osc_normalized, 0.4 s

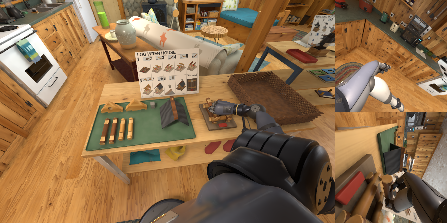R 384 -575 72, 73 -32 -61, 47 88 10, 11, tips 15 28 124, 15 63 125, 7 45 62, -10 42 56, -22 42 51. L 485 384 507, 89 -7 -45, 6 -96 28, 96, tips 15 12 123, 21 -106 124, 4 -106 125, -13 -107 122, -28 -104 102. Base. Head -36 48. Camera 134 -76 622, 53 -37 -76, -58 -81 -1

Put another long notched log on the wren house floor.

[0.010, 0.004, -0.072, -0.023, 0.019, 0.000, 1.00, 0.000, 0.000, 0.000, 0.000, 0.000, 0.000, 0.000, 0.000, 0.000, 0.000, 0.000, 0.000, 0.000, 0.000, 0.000, 0.000, 0.000, 0.000, 0.000, 0.000, 0.000, -1.00, 0.000, 0.000, 0.000, 0.000, 0.000, 0.000, 0.000, 0.000, 0.000, 0.000, 0.000, 0.000, 0.000, 0.000, 0.000, 0.000, 0.000, 0.000, 0.000, 0.000]
